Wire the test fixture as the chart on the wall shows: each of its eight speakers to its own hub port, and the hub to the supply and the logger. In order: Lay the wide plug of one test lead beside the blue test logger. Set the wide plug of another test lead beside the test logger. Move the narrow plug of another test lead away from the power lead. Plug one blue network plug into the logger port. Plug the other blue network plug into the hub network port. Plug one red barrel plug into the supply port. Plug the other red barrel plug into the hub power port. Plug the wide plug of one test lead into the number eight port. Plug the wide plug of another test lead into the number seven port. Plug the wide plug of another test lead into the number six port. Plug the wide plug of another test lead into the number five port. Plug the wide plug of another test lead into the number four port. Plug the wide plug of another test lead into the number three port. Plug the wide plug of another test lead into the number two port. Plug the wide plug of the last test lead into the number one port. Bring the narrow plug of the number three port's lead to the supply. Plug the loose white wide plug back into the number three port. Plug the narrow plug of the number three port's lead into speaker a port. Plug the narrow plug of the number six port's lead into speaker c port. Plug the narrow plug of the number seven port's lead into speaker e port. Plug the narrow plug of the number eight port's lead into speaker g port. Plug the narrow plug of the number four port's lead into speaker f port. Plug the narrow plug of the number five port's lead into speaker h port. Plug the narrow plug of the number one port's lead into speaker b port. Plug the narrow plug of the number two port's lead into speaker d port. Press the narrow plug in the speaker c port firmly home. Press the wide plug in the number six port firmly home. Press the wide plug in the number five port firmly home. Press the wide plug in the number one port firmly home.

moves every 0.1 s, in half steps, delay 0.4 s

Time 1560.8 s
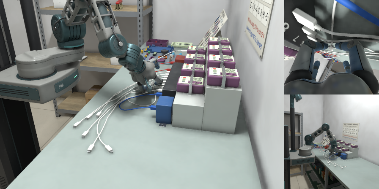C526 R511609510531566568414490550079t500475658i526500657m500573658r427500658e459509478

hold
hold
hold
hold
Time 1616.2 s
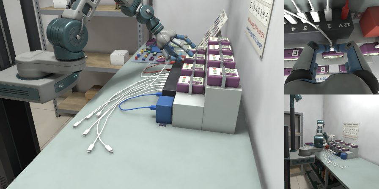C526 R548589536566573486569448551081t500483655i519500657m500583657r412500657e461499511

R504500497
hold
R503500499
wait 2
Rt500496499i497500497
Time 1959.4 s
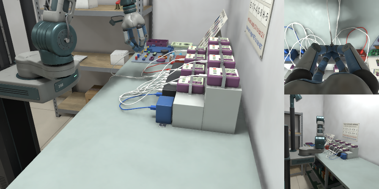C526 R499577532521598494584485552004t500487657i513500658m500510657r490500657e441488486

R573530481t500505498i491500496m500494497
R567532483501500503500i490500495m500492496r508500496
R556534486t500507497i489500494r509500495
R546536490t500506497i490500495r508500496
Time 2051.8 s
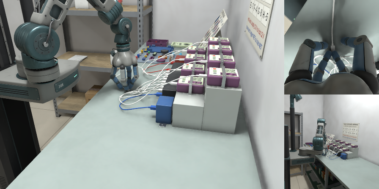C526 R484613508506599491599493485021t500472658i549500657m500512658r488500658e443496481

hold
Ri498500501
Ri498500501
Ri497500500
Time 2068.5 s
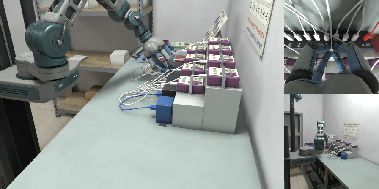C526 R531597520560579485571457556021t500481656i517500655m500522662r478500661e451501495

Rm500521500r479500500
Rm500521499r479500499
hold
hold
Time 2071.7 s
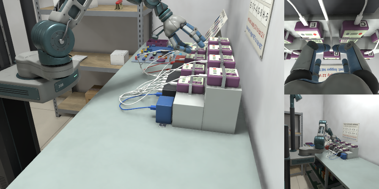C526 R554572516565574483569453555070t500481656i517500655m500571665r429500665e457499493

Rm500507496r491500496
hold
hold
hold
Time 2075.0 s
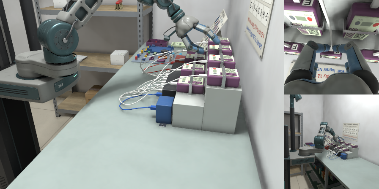C526 R567572513565573478567459561084t500481656i516500655m500584658r413500658e467504497

hold
hold
R513500491
R513500491501500498500
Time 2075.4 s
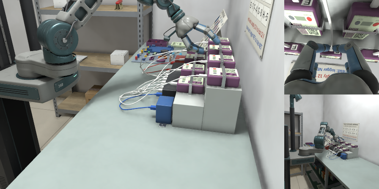C526 R567572513565573479567458561084t500481656i516500655m500584658r413500658e467504497

R513500491
hold
R512500490
hold
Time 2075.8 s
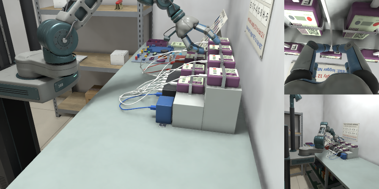C526 R567572513565573479567458561084t500481656i516500655m500584658r413500658e467504497

R511500492501500498500
hold
hold
R511500492499500497500
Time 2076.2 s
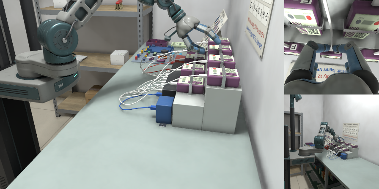C526 R568572513565573479567458561084t500481656i516500655m500584658r413500658e467504496

hold
R512500490
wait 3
R511500492
R508500493
R505500496
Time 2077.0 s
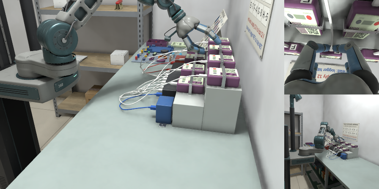C526 R568572513565573480566458562084t500481656i516500655m500584658r413500658e467504496

R504500497
R501500498
R500500500
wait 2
Rt500492500i508500499m500499499
Rt500489500
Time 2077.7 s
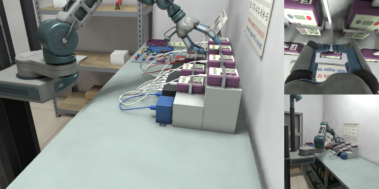C526 R568572513565573480566458562084t500481656i516500655m500584658r413500658e467504496

Rt500487500i508500499
Rt500494500i508500499
Rt500502501i506500501
Rt500505501i502500503
Rt500504501i499500503
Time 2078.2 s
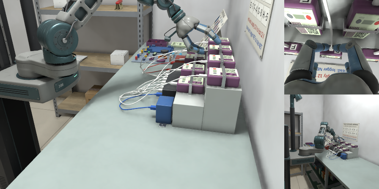C526 R568572512566573480566457561089t500475656i521500654m500583657r413500658e467504496

hold
hold
hold
R497496501
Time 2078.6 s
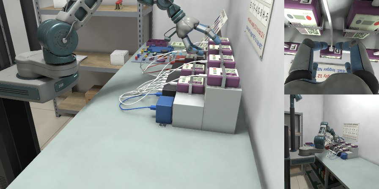C526 R568572513566573480566457561092t500473657i528500656m500583657r413500658e467504496

R496490500
R495482502503500504500
R495474502504502509500
R496468500508504520500
R496462498512504529500
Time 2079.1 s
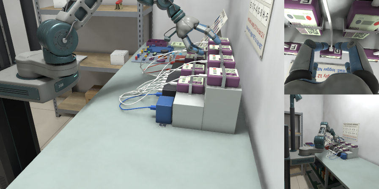C526 R568572513566573480566457561090t500474657i526500657m500583657r413500658e466504496

R499462497517504533500
R499466497516502535500
R501476498512502529500
R500484500509502518500
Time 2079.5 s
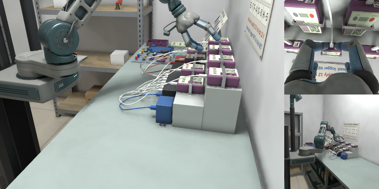C526 R566567513560578481570460559090t500474657i526500657m500583657r413500658e467502496

hold
R499498497501500503500
hold
hold
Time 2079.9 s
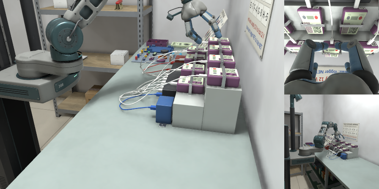C526 R566560513539592490580472554090t500474657i526500657m500583657r413500658e475503497

R495500504t500504501i496500501m500493501r506500500
R489502508m500487501r512500500
R481504515501500498500t500504500i496500500m500488500r511500500
R476504521m500489500r511500500
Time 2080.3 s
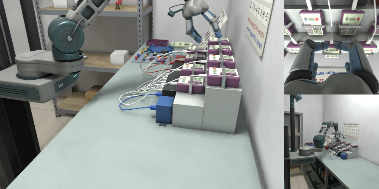C526 R565560513536593491581474553090t500474657i526500657m500583657r413500658e475503497

R471504526499500497500m500489500r511500500
R468506528m500489500r511500500e478494504
R468506527m500489500r511500500e479498502
R469506525501500498500m500489500r511500500
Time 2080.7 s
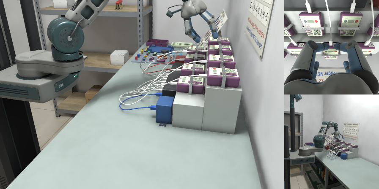C526 R563560515537592491580473553075t500478658i522500658m500572658r424500658e472502497

R468506527m500488500r511500500
R468506528498500499500m500488500r512500500
R468506527498500499500m500488500r512500500
R468506528m500487500r512500500
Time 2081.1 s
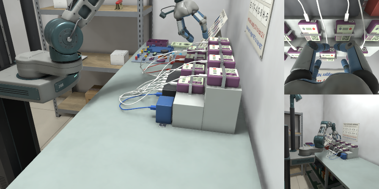C526 R556561521538592491580472553061t500478658i522500657m500559658r437500658e467500497

R468506527501500498500m500487500r513500500
R468506527m500487499r513500499
R469508525m500487499r513500499
R472508524498500499500m500487500r513500500
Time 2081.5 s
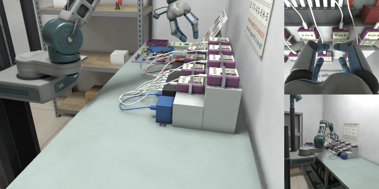C526 R550563526540591490580471553049t500478658i522500657m500546658r450500658e464499498

R477514522m500495500r512500500
R482520518m500495500r510500500
R487526512m500497500r505500500
R493528510t500502499i497500499m500496499r502500499
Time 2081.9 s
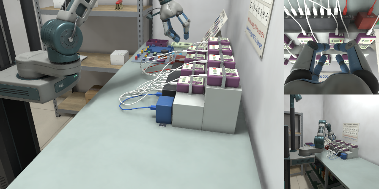C526 R543564532541591490579470553033t500478658i522500657m500531657r465500657e460498499

R494530508t500501500i499500500m500499500r501500500
R494532508t500499500r501500500
R494530508t500499500
R494530508
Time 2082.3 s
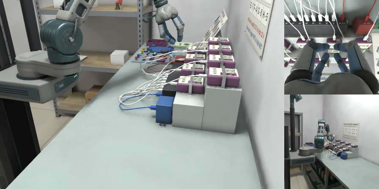C526 R539569536541591490579470553025t500479657i522500657m500522657r477500657e459498501

R495530509
R494526508e499512502
R495520506e496510498
R496512503e500508500
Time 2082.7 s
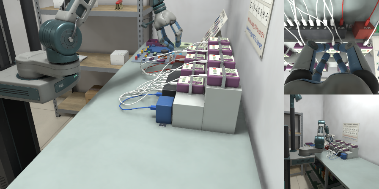C526 R538575537541591489579470553024t500479657i521500657m500522657r478500657e459500502

R499506502
R500502500
hold
hold
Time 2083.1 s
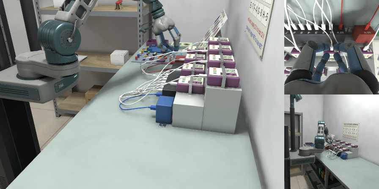C526 R537580539541591490579470553024t500479657i521500657m500522657r478500657e459502503

R503508499
R503518499
R503530499
R503536499
R505536498
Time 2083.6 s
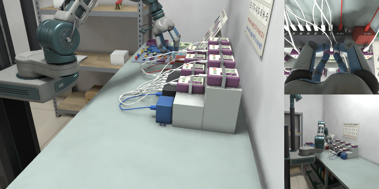C526 R537581539541591490579470553024t500479657i521500657m500522657r478500657e459502503

R504530497
R501520498
R500512500
hold
